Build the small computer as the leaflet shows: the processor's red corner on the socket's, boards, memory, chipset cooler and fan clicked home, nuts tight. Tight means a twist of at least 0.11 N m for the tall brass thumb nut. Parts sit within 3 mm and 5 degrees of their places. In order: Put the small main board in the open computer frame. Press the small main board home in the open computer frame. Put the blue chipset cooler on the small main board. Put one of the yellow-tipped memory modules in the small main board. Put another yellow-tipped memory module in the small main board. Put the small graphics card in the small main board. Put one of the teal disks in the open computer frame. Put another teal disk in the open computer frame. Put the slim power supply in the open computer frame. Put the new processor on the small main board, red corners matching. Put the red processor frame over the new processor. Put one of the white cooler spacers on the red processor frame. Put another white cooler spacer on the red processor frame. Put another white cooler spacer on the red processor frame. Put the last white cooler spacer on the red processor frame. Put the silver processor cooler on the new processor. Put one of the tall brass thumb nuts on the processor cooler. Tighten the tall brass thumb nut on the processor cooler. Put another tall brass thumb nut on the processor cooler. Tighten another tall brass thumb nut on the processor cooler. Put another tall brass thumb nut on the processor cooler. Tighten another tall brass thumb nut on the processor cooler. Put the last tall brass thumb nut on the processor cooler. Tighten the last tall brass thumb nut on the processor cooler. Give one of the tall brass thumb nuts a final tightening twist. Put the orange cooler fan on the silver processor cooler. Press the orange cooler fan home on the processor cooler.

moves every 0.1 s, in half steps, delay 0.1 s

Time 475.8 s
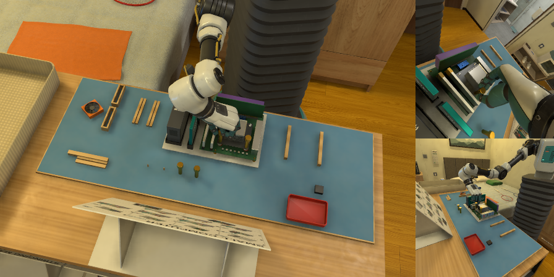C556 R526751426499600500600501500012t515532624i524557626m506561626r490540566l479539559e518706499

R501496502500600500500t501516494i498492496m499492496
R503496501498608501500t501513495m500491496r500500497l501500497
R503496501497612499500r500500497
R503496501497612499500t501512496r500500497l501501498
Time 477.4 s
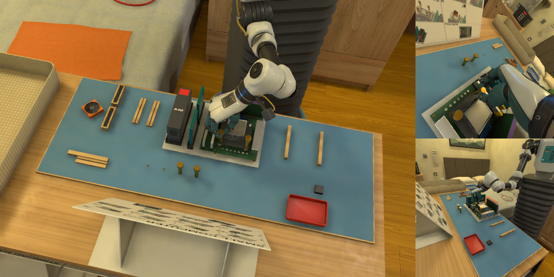C556 R526751425500600499400500498009t516534624i525557625m507560625r490542556l478542551e552715506

R500494504502606499500r500502500
R500494506502574499500
R500494506500532500500
hold
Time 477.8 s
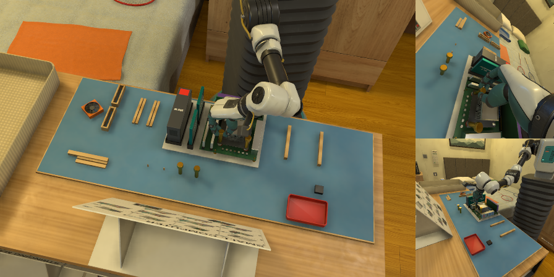C556 R526751425500600500413500549009t516534624i524556625m507559625r490543556l478542551e552703494

hold
R502494504500500500500
Rt499514495i498494498m499494497
hold
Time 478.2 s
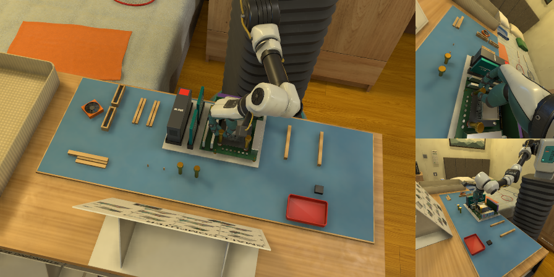C556 R526751425500600500413500549009t516534624i524556625m507559625r490543556l478542551e552702493

hold
R502496506500496500500t500513496
R502494506499482498500t500506498i499497499m500497499
R502494506499464498500t500499500i500501500m500501500
R504496505499434498500t500498500i500502500m500503500
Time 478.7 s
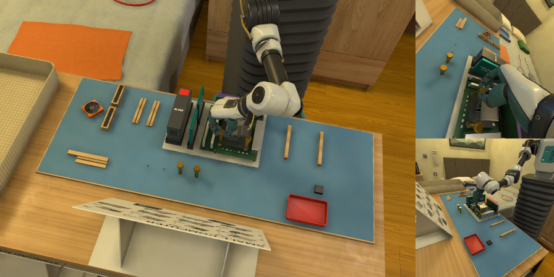C556 R526751425500600500408500539011t517533624i524558625m506559625r490543556l478542551e552706496

R503496503500406500500t499496500i500504500m500505500
R503498503500390500500
R501498502498386501500t499499500
R501498502498388501500
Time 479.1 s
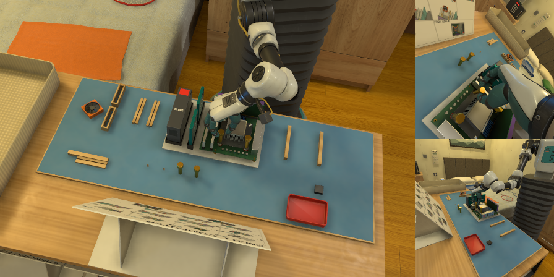C556 R526751426501600501404501471019t516529624i524562626m506564625r490543556l478542551e551720511

R501498502498388501500t500501500i500501500
R501496502498388501500i500503500r500500503l500500503
R501496502498388501500t500499500r500498506l501498505
R501494502497388499500m500501500r500499504l500499503
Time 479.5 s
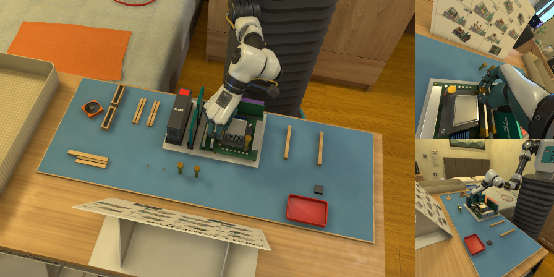C556 R526752426500600501453501412019t516530624i524564626m506564625r490543559l478541554e540727523

R502494504499390498500r500497504l501498504
R502494504499390498500r500498504
R503496501499388498500l501499503
R503494501498388496500
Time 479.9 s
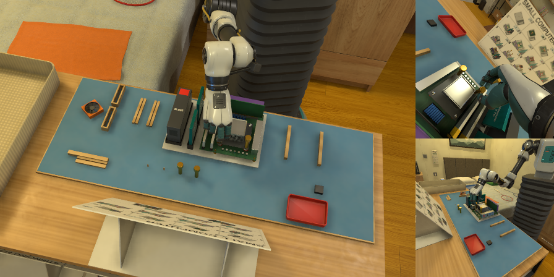C556 R526752426499600501538502407021t516529624i524565626m506565625r490540565l479539558e521725524

R503494501498390496500i499500500r500500502l500500502
R503494501499390498500
R503494501499390498500
R503494501499392498500
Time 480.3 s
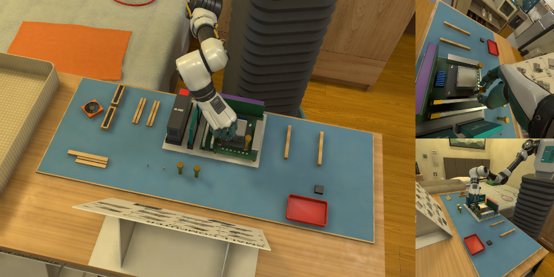C556 R526752426499600500587502451021t516529624i523565626m506565625r490540566l478539560e513715512

R503494501501394497500
R504494500501406497500
R504494500499422498500
R502494504500432500500
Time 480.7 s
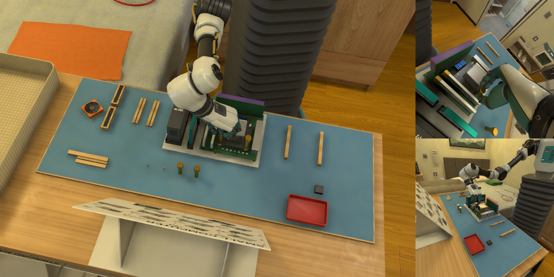C556 R526752425500600500599500516021t516529624i523565626m506565625r490540566l478539560e520701495

R502494506500450500500
R504492505500474500500
hold
R502496504
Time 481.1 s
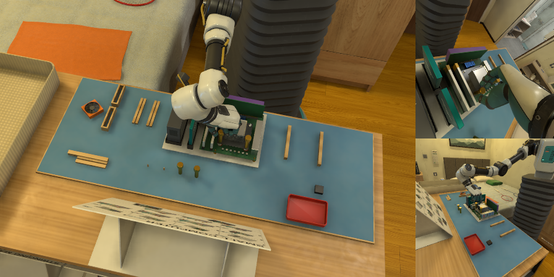C556 R526751425500600500593500538021t516529624i523565626m506565625r490540566l478539560e525693488

hold
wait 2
Ri500498500m500499500
R502496504500502500500t499504500i500495500m500496500
R502496504500504500500i500495500
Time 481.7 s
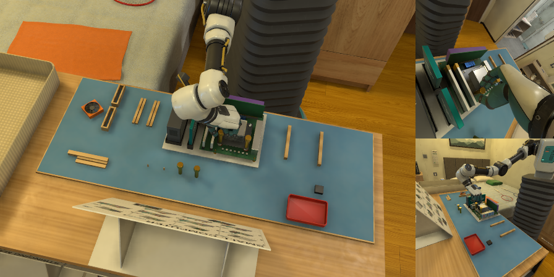C556 R526751425500600500593500537019t515530624i523563626m506564625r490540566l478539560e525693488

R502496504500506500500i500494499m500496500
R502496504500506500500t500503500i500494500m500495500
Rt500498500i500499500
R502496504498510501500t501500500i500499500m501500500
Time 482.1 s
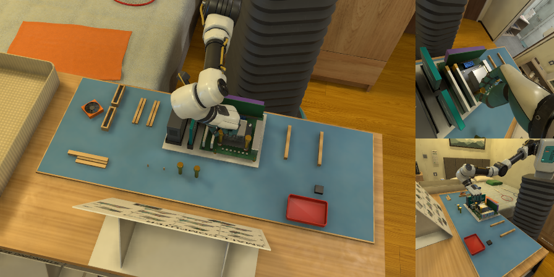C556 R526751425500600500594500534012t515531624i524558626m506559626r490540566l478539560e524695489

R501496502499532503500t501506498i499497498m500498498r500500499l501500499
R499496503501556502500t501513496i499493497m500495497r500500497l501500497
R500496504500570500500t502516495i498491497m499493497
R500496504499584498500t502514496r500500497l501500497
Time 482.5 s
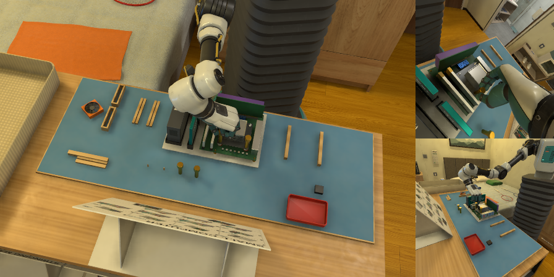C556 R526751425499600500600501501010t514534623i524558625m506559625r490540564l479539557e518705498

R502496504499598498500i498491497r500500497l500500498
R502496504500608500500r500500497l500500498
R503496503500612500500r500500497l500500498
R503496503498612501500r500500497l500501498
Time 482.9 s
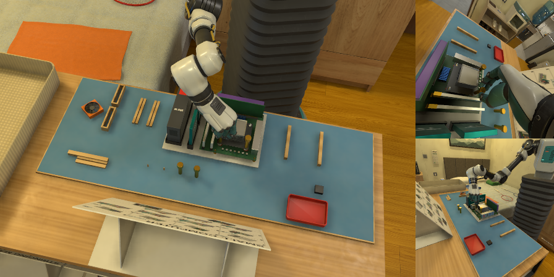C556 R526751425500600501575501434009t514534624i524558626m506559625r490540560l479539555e512718516

R503496503498614501500
R503496503498614501500r500501498l500501498
R503496503500614500500
R503496501501612502500
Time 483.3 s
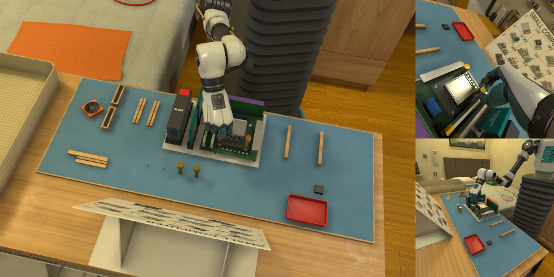C556 R526751426501600500506500400009t514534624i524558626m506559625r490540558l478541552e525727525

R503496501501612502500r500501499l500501499
R503496501502614504500
R503496501502614504500
R503496501501614502500t503513496i498490496r499501499
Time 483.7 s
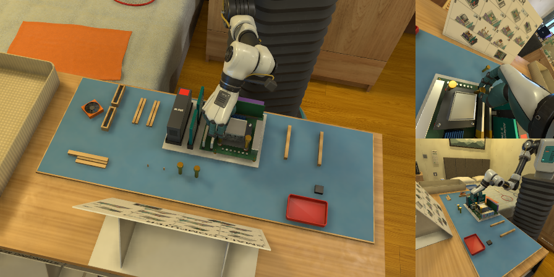C556 R526751426501600500433501426009t514534624i524558626m506558625r490541557l478542551e544726521

R503496501501614502500
R503496501501612502500
R503494501503614501500i498491497r500502499
R503494501503612501500
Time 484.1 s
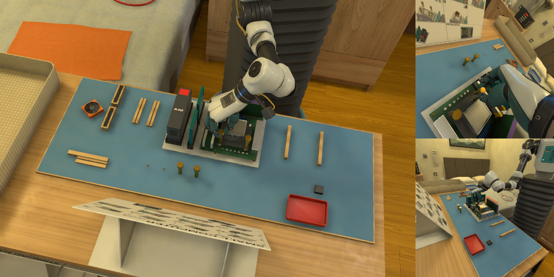C556 R526751425501600499400501497009t514534624i524558625m506558625r490542556l478542551e552716506

R503494501503608501500
R502494504503578501500
R502494504503536501500
hold
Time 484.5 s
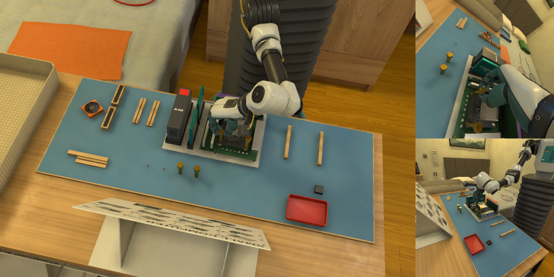C556 R526751425500600500412500548009t514534624i524558625m506558625r490543556l478542551e552703494

Rt503510497i498492497m500497498
Rt503509498i498493498m500497499
R502494504500496500500t502506498i499495498m500498499
R502494504500482500500t500502500i500499500m500499500
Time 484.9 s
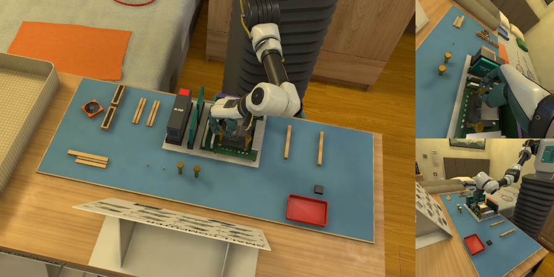C556 R526751425500600500412500547011t515533624i524558626m506558625r490543556l478542551e552703494

R501496502500460500500t500499500i500501500m500502500
R503496501498428501500t499497500i500504500m500504500
R503498503497404499500t499497500i500504500m500504500
R502498506500392500500i500503500
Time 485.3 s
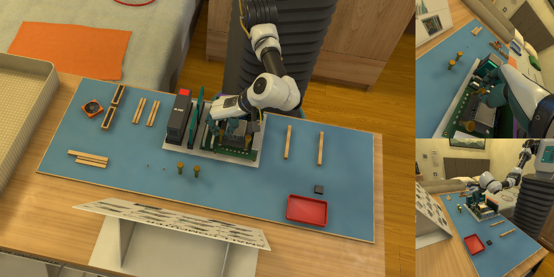C556 R526751425501600500400501504017t514530624i524562626m506561625r490543556l478542551e552714504

R502496504501390502500t500500499i500503500m500502500r500499501l500500501
R501496502499390503500t501500500m500502500r500498504l501498503
R501498502498390501500r500499503l500499503
R501498502500392500500r500498506l501498505
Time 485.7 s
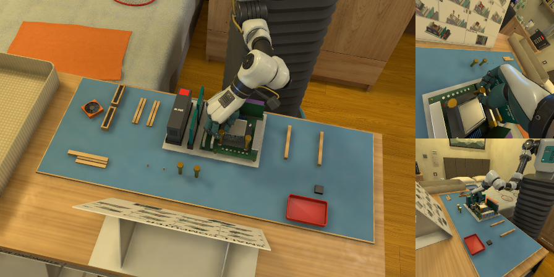C556 R526751426500600500426500433020t515529624i524564626m506564625r490542559l478540554e546725519

R501498502500390500500m501501500r500499504
R501496502499390498500r500500504l500500503
R502498504499388498500r500500502l500500502
R503496503499388498500r500500502
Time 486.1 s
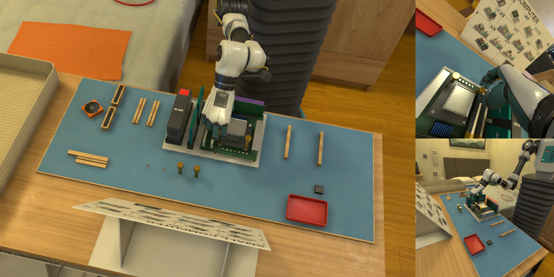C556 R526751426499600500494500400020t515529624i524565626m507565625r490541564l478540558e529727525

R503496501501390497500r500500502
R502496499501390497500r500500502l501500501
R500498500501390497500
R501496502501390497500r500499501
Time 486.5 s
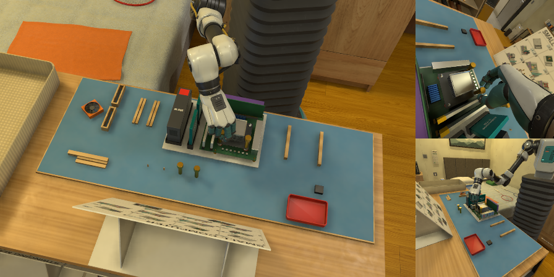C556 R526752426499600500566501425021t515529624i524565626m507565625r490541566l479539559e513720519

R501494502501390497500
R503494501501392497500
R503496501502398499500
R503494501502410499500
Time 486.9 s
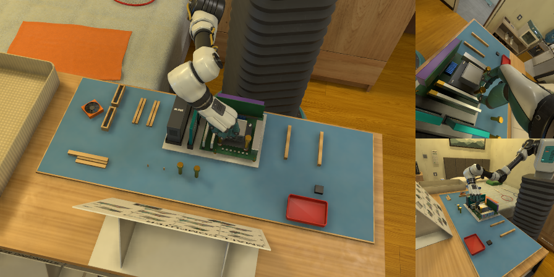C556 R526752425499600500600501490021t515529624i524565626m507565625r490540566l479539559e516708502

R503494503502424499500
R502494504500434500500
R502494506500456500500
R502492506500480500500
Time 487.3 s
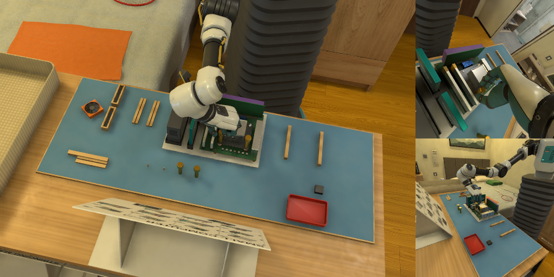C556 R526752425500600500594500535021t515529624i524565626m507565625r490540566l479539559e524694489

hold
R502496504
hold
hold
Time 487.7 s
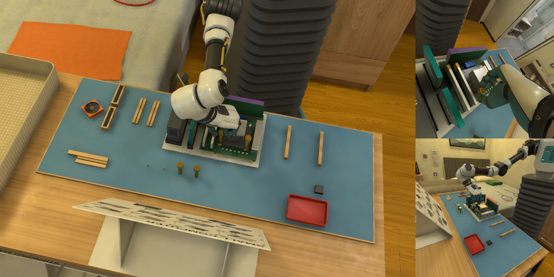C556 R526751425500600500593500537021t515529624i524565626m507565625r490540566l479539559e525693488

R503496503500502500500t500505500i500494500m500496501
R506496504500504500500
R504496505501504502500t500505500i500493500m500495500
R502496506500504500500t500499500i500493500m500494500
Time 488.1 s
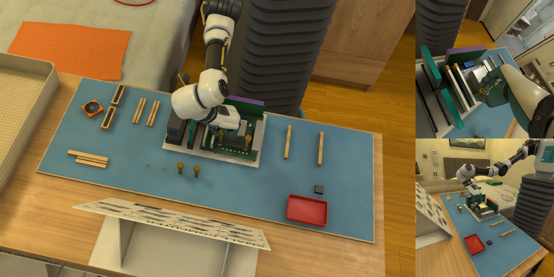C556 R526751425500600500594500535013t515532625i524559626m507561626r490540566l479539559e525694489

R504496505500506500500i500498500m500494500
R502498504500510500500t500502500i499497499m500499500
R499498503500532500500t501510498i499495498m499498498r500500499
R499498503498558501500t502516495i498493497m499497497r500500497l500500497
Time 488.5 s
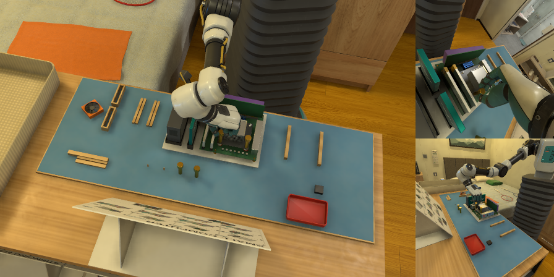C556 R526751425500600500597500525011t515531625i524557626m507558626r490540566l479539559e523698492

R500496504498574501500i498492497m499495497
R502496504500588500500t503514495i498491497m500494497r500500497
R503496503500600500500t503516495i498490496m500492496r500500497l501501498
R503496503499608498500r500500497l501501498
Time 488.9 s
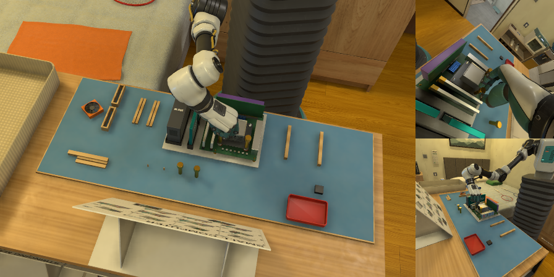C556 R526752425499600501594501466009t513534624i524557626m506558625r490540562l479540556e514712508

R504496505499612498500t504516495r500500497l501501498
R503496503498612501500i498491497r500500497l500500498
R503496503498612501500
R503494503498612501500t505516495r500501497l500500498
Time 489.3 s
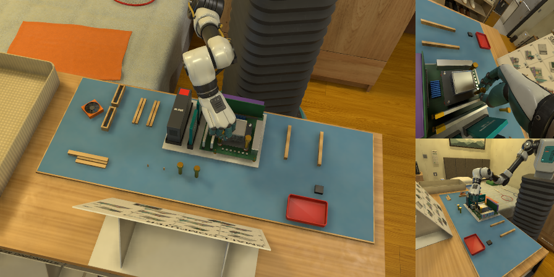C556 R526752425500600501543501410009t513534624i525557626m506559625r490540559l479540553e517723523

R503496503500614500500
R503496503501614502500
R503496503501614502500t506515495i497490496r499501499l500501499
R505496502501614502500
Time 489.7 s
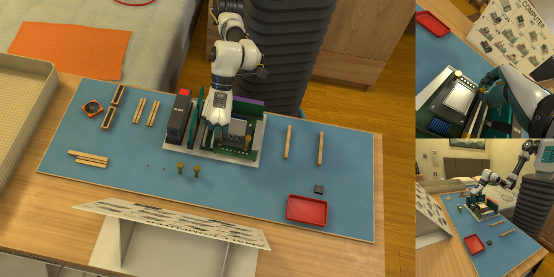C556 R526752425501600500464501407009t513534624i525557626m506558625r490541557l479541552e536728524

R505496502501612502500
R505496502501614502500i497489496r500502499
R505494502501614502500
R505494502503614501500
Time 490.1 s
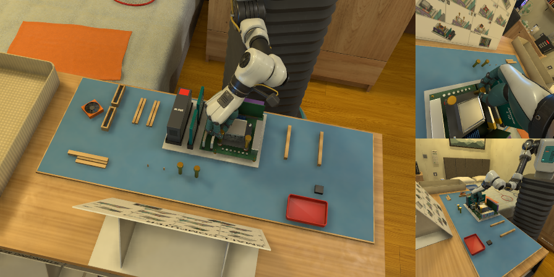C556 R526752425501600499408501460009t514534624i525557626m506558625r490543556l478541551e550722514

R505494502503612501500
R503494503503610501500
R503494503503606501500
R503494503503576501500
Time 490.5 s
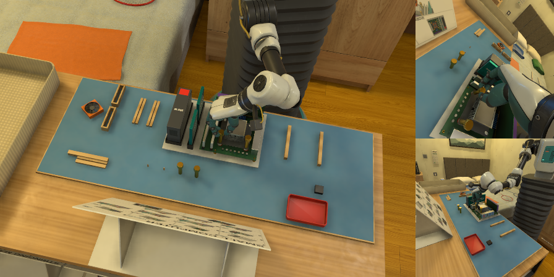C556 R526752425500600499407501536009t514534624i525557626m506558625r490543556l478541551e552707497

hold
R503494503500506500500t505514496m500493498
Rt505510497i497491497m500495498
R503494503
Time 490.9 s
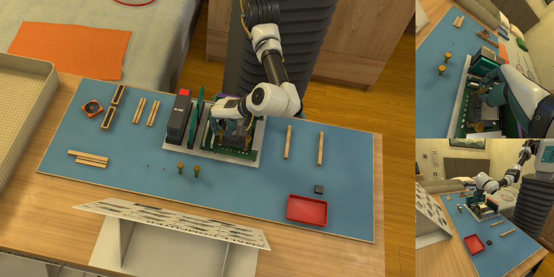C556 R526752425500600500413500549009t515534624i524558626m507558625r490543556l478541551e552703494

R503494503500494500500t502507498i499494498m500497498
R503494503500480500500t499502500i500498500m500499500
R503496501500458500500t498499500i500501500m500502500
R503496501499426498500t498497499i500503499m500504500
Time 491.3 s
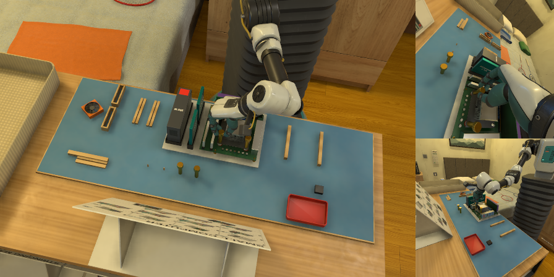C556 R526751425500600500406500535012t516532625i525560627m507559625r490543556l478541551e553707497

R503498503499402498500t499495500i500508499m500506500r500499501l500499501
R502498504498392501500i499507499m500505500r500499502l500499504
R499496503499392503500t500498500i499504499m500504500r500498506l500499503
R499496503499390503500i499500500m500501500r500499504l501499506
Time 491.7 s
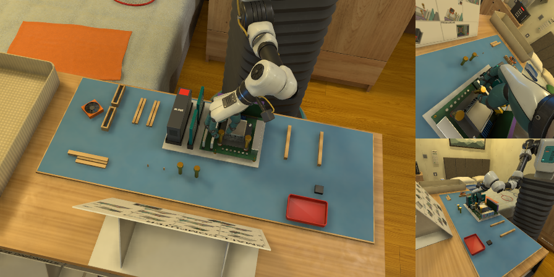C556 R527751425501600500407501464023t515528625i524567625m507565625r490541559l478540554e550721513

R499496503500390500500i500498500r500497504
R502498504500390500500r500498503l501499504
R502498504500390500500r500499503l500500502
R501498502500390500500l500500501
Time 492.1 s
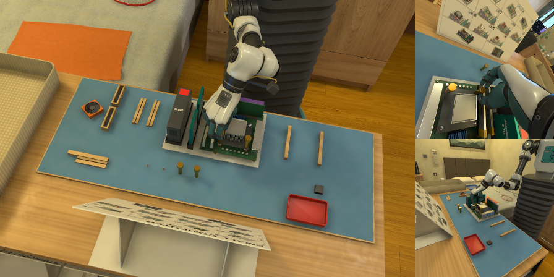C556 R526751426500600501459501409022t515528624i524565625m507565625r490539564l479539559e539727524

R501496502499390498500
R501498502499392498500r500501501
R501498502499390498500r500501501
R501498502501390497500r500501501
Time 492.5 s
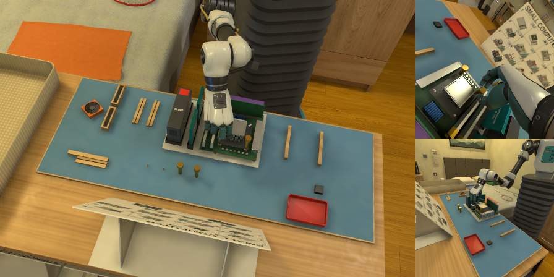C556 R526752426499600500543500410022t515528624i524565625m507565625r490540565l479539559e519725524

R501496502501390497500
R501496502501390497500r500500501
R500494500502390499500
R500494500502394499500
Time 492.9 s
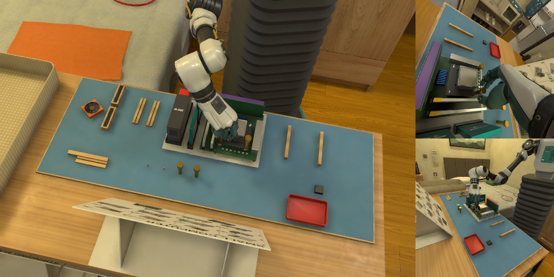C556 R526752426499600500590501457022t515528624i524565625m507565625r490540566l479539559e513714511

R503494501501400497500
R503496503502414499500
R503494503502424499500
R502494504500434500500
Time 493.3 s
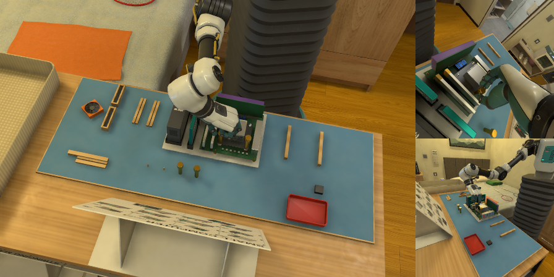C556 R526752425500600500598500519022t515528624i524565625m507565625r490540566l479539559e521701494

R502492504500456500500
R502494506
hold
hold
